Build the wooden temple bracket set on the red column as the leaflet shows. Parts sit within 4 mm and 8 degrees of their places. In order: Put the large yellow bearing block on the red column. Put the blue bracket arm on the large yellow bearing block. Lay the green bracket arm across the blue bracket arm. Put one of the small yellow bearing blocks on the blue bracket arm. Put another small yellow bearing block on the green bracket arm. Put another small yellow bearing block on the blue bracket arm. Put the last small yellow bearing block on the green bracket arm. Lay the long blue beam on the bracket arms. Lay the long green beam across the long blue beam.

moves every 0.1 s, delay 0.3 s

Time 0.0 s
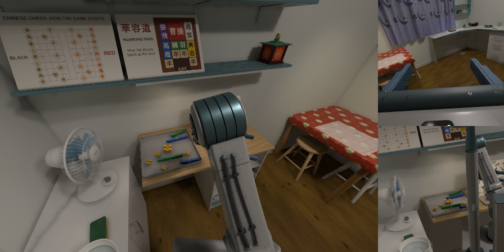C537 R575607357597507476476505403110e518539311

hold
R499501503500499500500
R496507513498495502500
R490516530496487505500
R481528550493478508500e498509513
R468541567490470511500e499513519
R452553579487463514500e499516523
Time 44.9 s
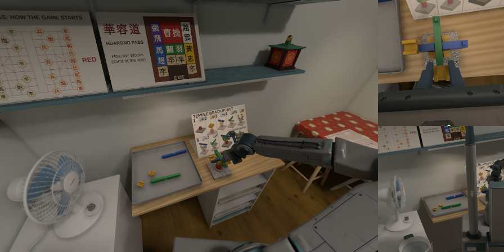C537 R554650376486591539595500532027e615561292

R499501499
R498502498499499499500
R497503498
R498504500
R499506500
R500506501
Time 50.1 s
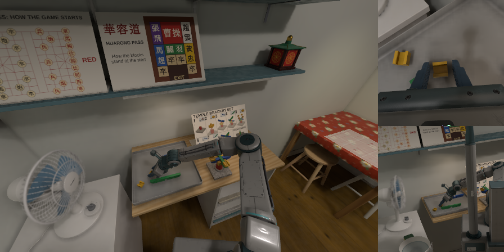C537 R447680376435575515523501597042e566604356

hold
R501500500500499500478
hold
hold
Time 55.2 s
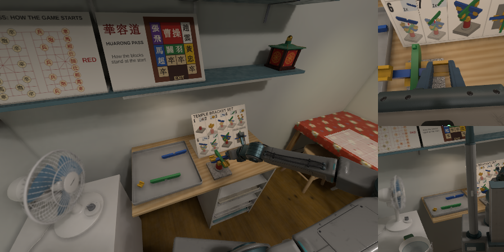C537 R562654392479574563595500533027e627580290

hold
hold
hold
R500495500
R499486500e498492496
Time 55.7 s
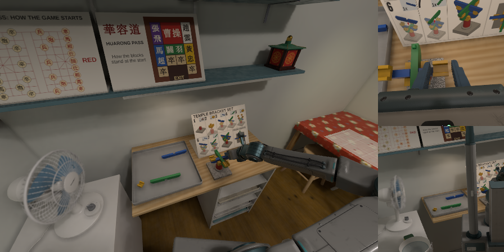C537 R562654392479575563595500533038e627580290

R493479498499499499500e493484497
R482475495497496498500e488477501
R468477492495493498509e484476508
R456484489494491498500e482481517
R450492486493490497500e482486523
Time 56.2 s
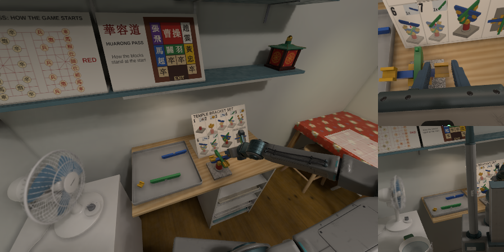C537 R561649391479575562594500533038e625576289

R447497486493489497500e481490528
R447500486494489497500e480492530
R448502486495489497500e479494531
R448504485496489498500e477497532
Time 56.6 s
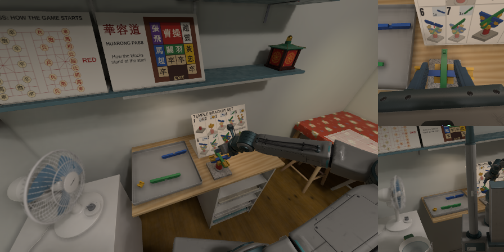C537 R545642387475581553590499544047e618568296

R448506485497489498500e476498532
R448507485497489499500e474499532
R448508486498489499500e472500532
R448509486499490500500e471502532
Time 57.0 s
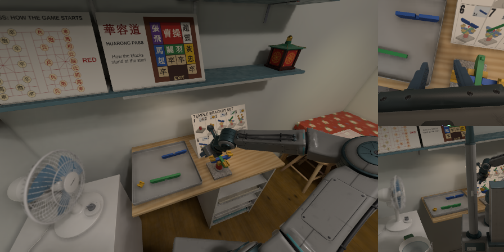C537 R523643381471586542582499558047e609565308

R448510486500490500500e470504531
R448510485501489501500e469506530
R449511485501489501500e469507529
R449512486501489502500e467510529
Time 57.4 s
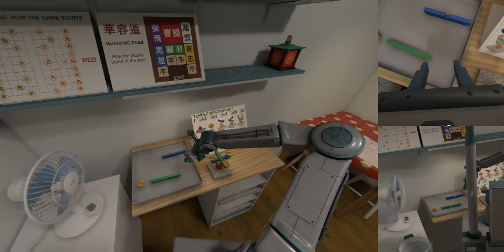C537 R502646375466587535572500570047e598565322

R449513486502490503500e467513528
R449514486502490504500
R450515485503489505500
R450516486503489506500e468523525
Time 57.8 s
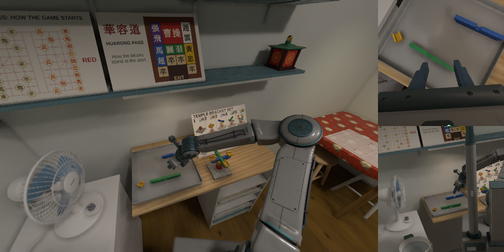C537 R483650369461587531562500579047e584568335

R451517486503490506500e469530525
R455519487503491506500
R460520488503492506500
R471518491502494506500
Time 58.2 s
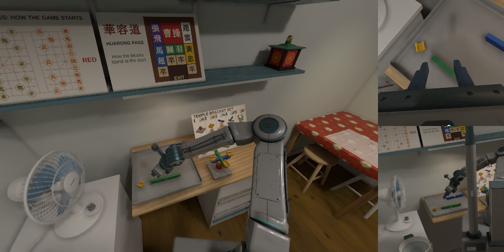C537 R461657363451583527549500587047e569575346

R483516495501496504500
R493511498501498502500
hold
R500501500
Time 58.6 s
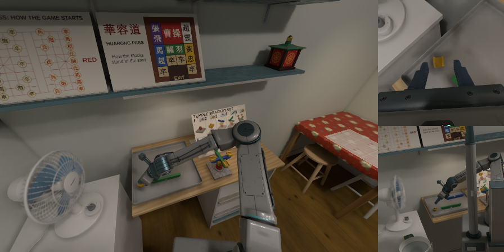C537 R442665358440577523536500593047e558587353

hold
hold
R496506502
R492513503e492515505
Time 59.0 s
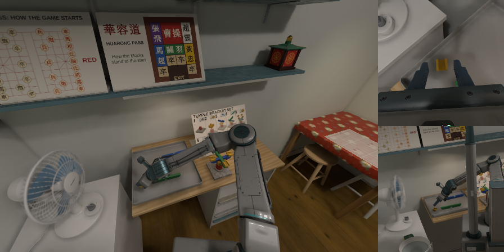C537 R440668357439576523535500594047e557591355

R490521504e491523507
R491525504
R493522503
R496517501
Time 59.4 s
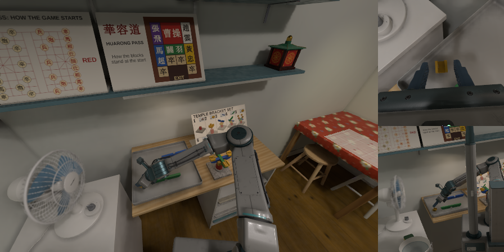C537 R438672358439576523535500594047e555593356

R499510500
R501506500
hold
hold
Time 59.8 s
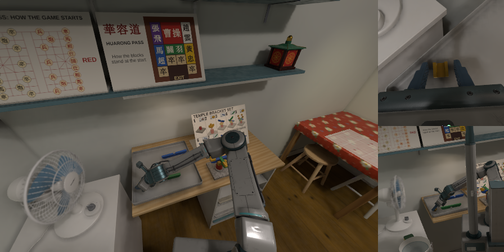C537 R435680359439576523535500594047e552602358

R500500500500500500473
hold
hold
hold
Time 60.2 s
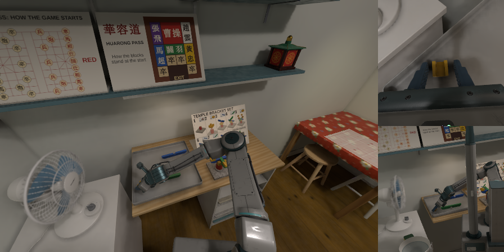C537 R435681359439576523535500594047e552603358

R500499499
hold
R500499500500500500490
hold
hold
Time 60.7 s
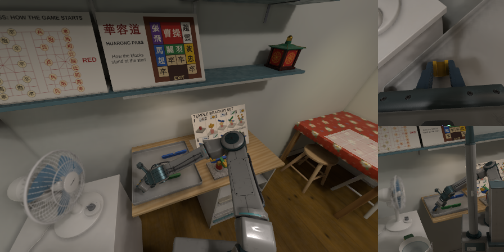C537 R435681359439576523535500594027e552603358

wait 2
R501491500
R503482501e505486497
R514475505500503500500e517483495
R527473510500507501500e528480492
R539474515500509501500e537477488
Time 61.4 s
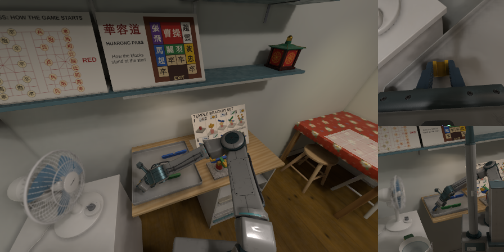C537 R435681359439576523535500594027e552602358

R546476518501510500500e541478485
R549479519500512500500e543479482
R550480519500512500500e542480479
R551482519500512500500e541482477
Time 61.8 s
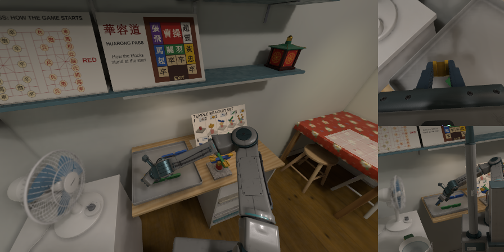C537 R443671362440575527541500591027e562593355

R551483519500512500500e539481474
R552484519500512500500e537482472
R552485520500512500500e535484471
R552486520500512500500e533485470
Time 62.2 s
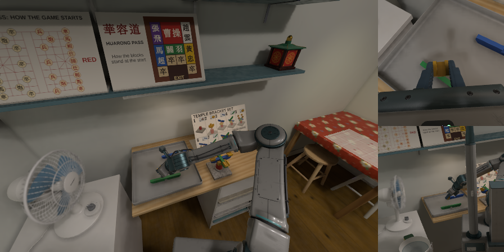C537 R466661371446575538557500582027e580585346

R552486520500512500500e530486469
R553487520500512499500e527486468
R553488520500513499500e524487469
R553489520501513500500e522489469
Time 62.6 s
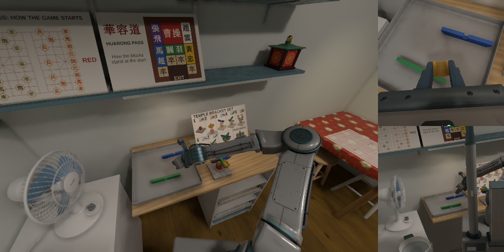C537 R488655379453575547571500571027e595578334

R554490520501512500500e520491470
R555492520500512500500e518492472
R554493520500513500500e515494475
R551496519500512500500e513497479
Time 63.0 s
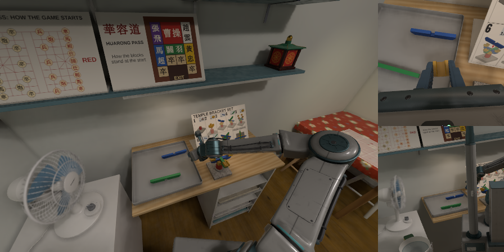C537 R510649387462575555582500557027e606573320

R546499517500511500500e511500483
R537503513500509499500e509503489
R528507510500507499500
R516509506
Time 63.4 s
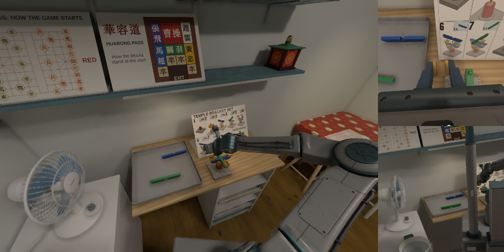C537 R530647395471575560590500543027e613570309

R507508503
R501505500
hold
hold
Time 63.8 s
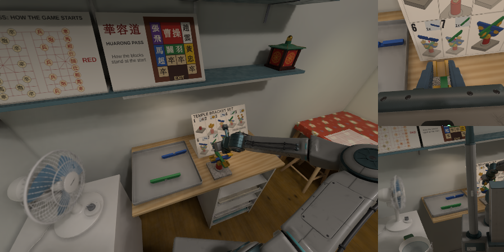C537 R544648400479575563595499533027e616572307

hold
R499501501500501500500
R499502501
R500504501
R500505500
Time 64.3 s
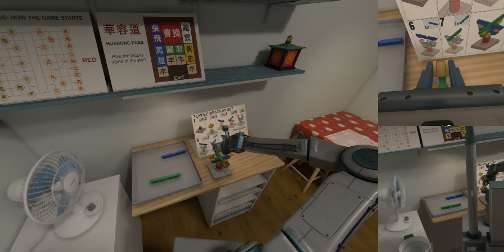C537 R545650400479575563595499532027e616573307

R500506499
R500506499
R500504499
R500502500
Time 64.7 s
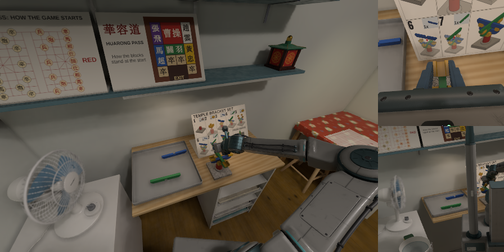C537 R545651401480575563595499532027e616574308

hold
hold
R500500500500500500511
hold
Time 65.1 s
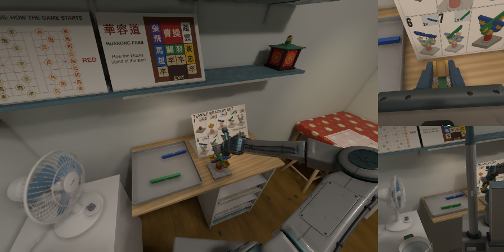C537 R545654400480575563595499532027e617575308

hold
R500494500
R500485500
R497476500499502500500e492481494
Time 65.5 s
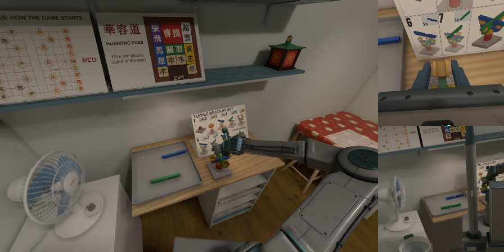C537 R545654400480575563595499532038e617576308

R494471501497504499496e486477497
R488475502493507498500
R481485503490511498500
R476494504489514498500
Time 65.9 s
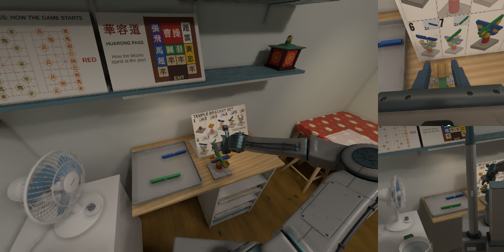C537 R544648400480575563595500531038e615571307

R475499505489515498500
R474500504489515499500
R473501503490516499500e467499530
R472503503491517500500
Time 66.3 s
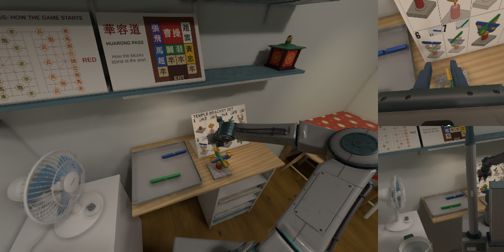C537 R538641401491583555599500516034e604562313

R471504504492517500500
R470504505493517501500
R469504504494518501500
R469505504496518501500e466508523
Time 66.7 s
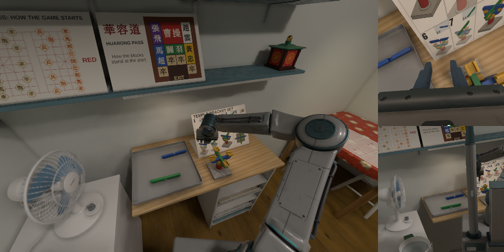C537 R528641403502590544600499496034e589561325

R469505505497518501500
R469506505499519501500
R468507505500519500500
R468506505501518499500
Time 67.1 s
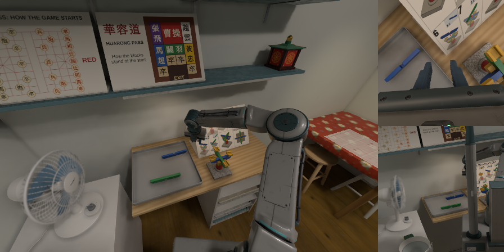C537 R514643405512594533595499468034e575563336

R469506505502518498500e460512515
R469507504504518497500e459513513
R470507505505518496500e456514511
R471507505505517495500e454515509
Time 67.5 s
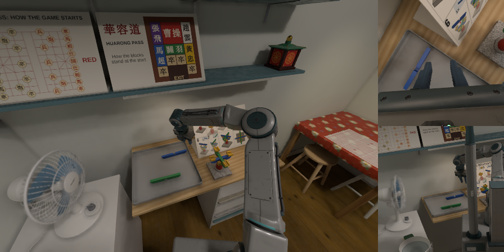C537 R501646407520594528582499443034e559566343

R472506505505517494500e452517507
R473506504506516492500e450520505
R473506504506516491500
R476506504505514491500
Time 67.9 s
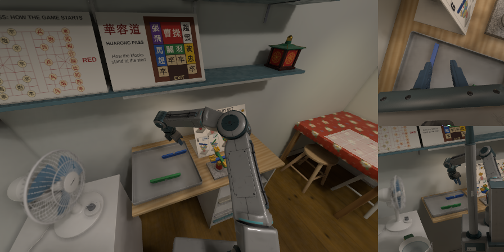C537 R488649409532591526565499424034e540572348

R479505503505512492500
R485504502504510493500
R489503501502507495500
R494501501501503497500
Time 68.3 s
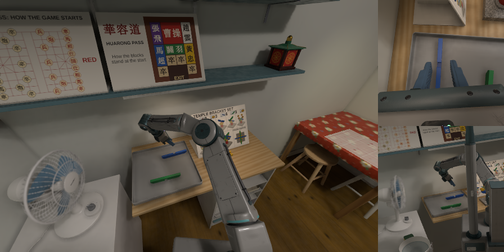C537 R477651411549584524545499411034e519582349

R498500501501501499500
R501500500
hold
hold
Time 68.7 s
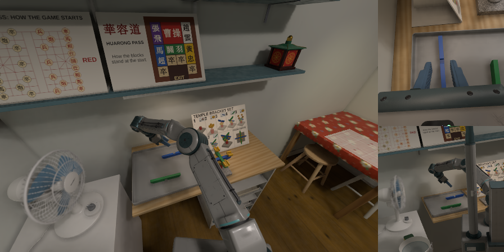C537 R472653412557579521536499407034e507590348

R501506500
R502515500
R504528501
R505539501
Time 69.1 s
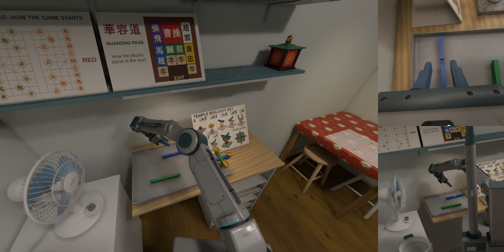C537 R472653412557579521535499406034e507590348

R506544501e503522507
R505543501e501524507
R504536501501499500500e502519505
R502526500
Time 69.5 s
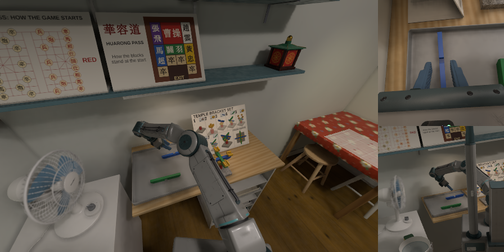C537 R473663412557579521535499406034e507594349

R501517500
R500510500
R500505500
hold
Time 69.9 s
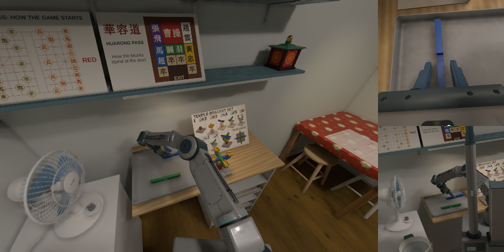C537 R475678412557579522536500407034e508602351

hold
R500499500500500500474
hold
hold
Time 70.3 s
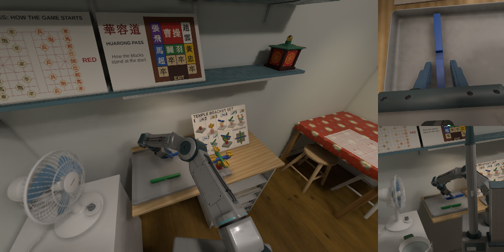C537 R475682412557579522536500407034e508604352

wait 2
R501500500500500500495
hold
R500500500
hold
R500498500
R500490500
R501480500
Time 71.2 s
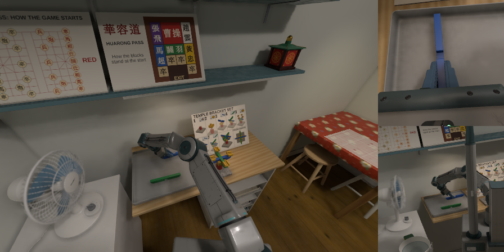C537 R475681413557579522536500407013e508604352

R502469499
R507461497
R518458493e524466500
R529460489499501500500
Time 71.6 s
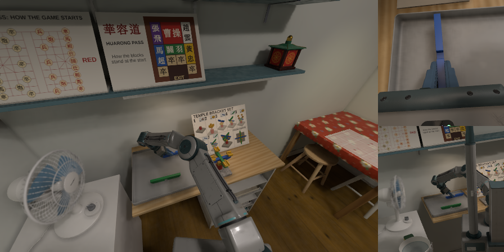C537 R475677413557579522536500407013e508601351

R538465485
R542469483
R545474482e543463491
R546478482500501500500e543466489
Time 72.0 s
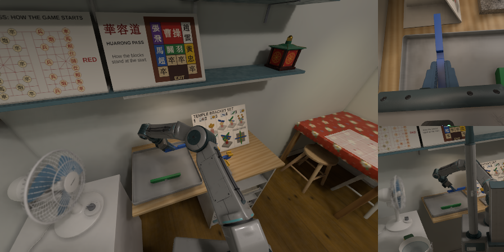C537 R481661410557579522536500407013e517587351

R547481481499502500500e541468485
R547482480e539469482
R549485480e538471479
R549487480500501500500e537472477
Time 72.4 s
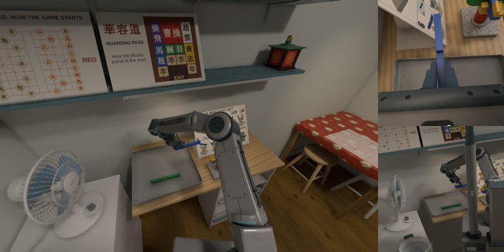C537 R497651404557579522536500407013e535571347

R550489480e534474475
R549492481e532476474
R546496482499501500500e528480475
R542501483e523485478
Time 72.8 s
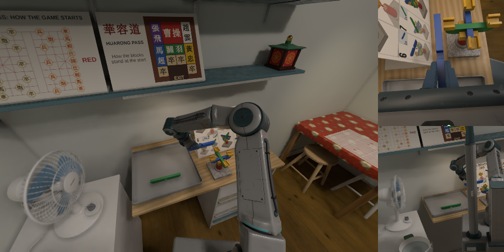C537 R520643394558579521534500406013e551558338

R533507487e518491485
R523510491e512497493
R511510495
R504508498
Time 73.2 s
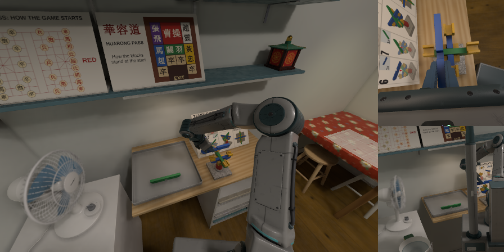C537 R537642387558579520533500406013e563549328

hold
R500502500
hold
hold
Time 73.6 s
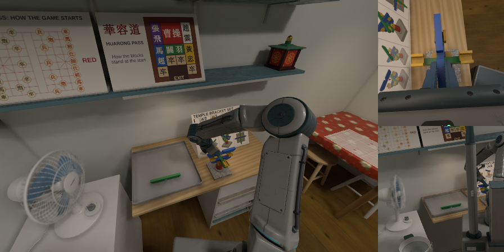C537 R545645384558579520533499406013e567549326

R500500500
R501502500500501500500
R501504500500501499500
R501506500
R500506500
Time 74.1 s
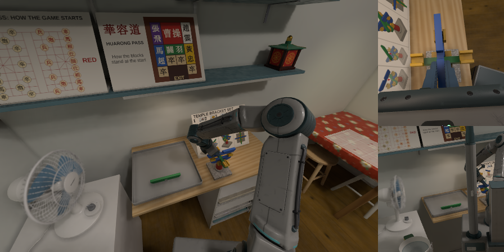C537 R546646384558579520533499406013e567549326

R500506500
R500506500
hold
R500502499
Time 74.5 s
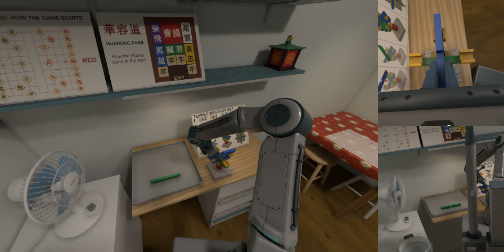C537 R546649384559579519532499405013e566551328

hold
hold
hold
R500500500500500500511
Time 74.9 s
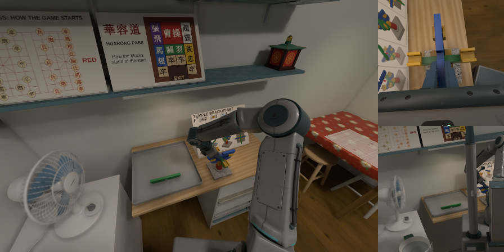C537 R546650384559579519532499405013e566551329

hold
hold
hold
R501495500
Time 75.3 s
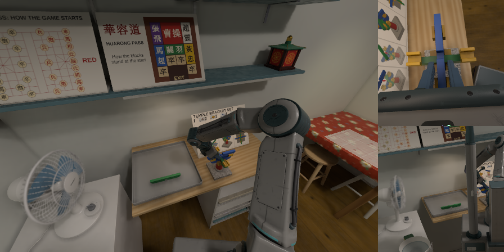C537 R546650384559579519532499405024e566551329

R500486500
R498479500500497500500
R494476499500491500500e502486483
R489480499500486500500
R487486499500483500500
